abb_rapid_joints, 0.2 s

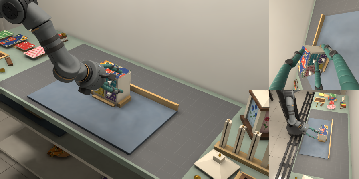R joints 10 22 77 72 -78 -61 -95, 776 -103 147, 64 53 -56, 33 -84 -42, 76. Torso joints 905. Base. Camera 557 -1235 864, 22 81 -54, 97 -22 5
MoveAbsJ [10.1,21.8,76.9,72.0,-78.2,-60.9,-94.9], vmax, fine, tool0;
g_MoveTo 76.5;
Set_torso [905.5];
Set_base [0.0,0.0,0.0];

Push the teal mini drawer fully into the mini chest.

MoveAbsJ [10.1,23.7,75.7,75.2,-77.9,-61.9,-97.1], vmax, fine, tool0;
Set_base [0.1,-0.1,0.0];
